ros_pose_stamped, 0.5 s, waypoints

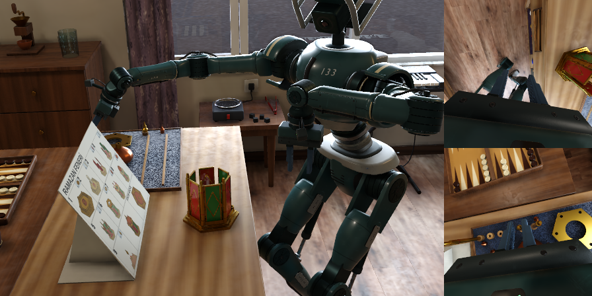R 644 -531 150, 48 -30 -82, -52 -85 1, 16. L 338 192 197, 0 0 -100, 60 -80 0, 40. Base. Camera 1232 1194 880, -49 -76 -42, -83 56 -3
right_pose: {position: {x: 0.6444, y: -0.5311, z: 0.1500}, orientation: {x: 0.918, y: -0.259, z: 0.287, w: 0.085}}
right_gripper: {position: 0.0158}
left_pose: {position: {x: 0.3378, y: 0.1916, z: 0.1972}, orientation: {x: -0.949, y: -0.315, z: 0.001, w: 0.000}}
left_gripper: {position: 0.0402}
base: {forward: 0.0000, left: 0.0000, turn_left: 0.000}

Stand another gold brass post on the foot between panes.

right_pose: {position: {x: 0.6444, y: -0.5305, z: 0.1555}, orientation: {x: 0.918, y: -0.258, z: 0.287, w: 0.085}}
right_gripper: {position: 0.0000}
left_pose: {position: {x: 0.3376, y: 0.1918, z: 0.1969}, orientation: {x: -0.949, y: -0.316, z: 0.001, w: 0.000}}
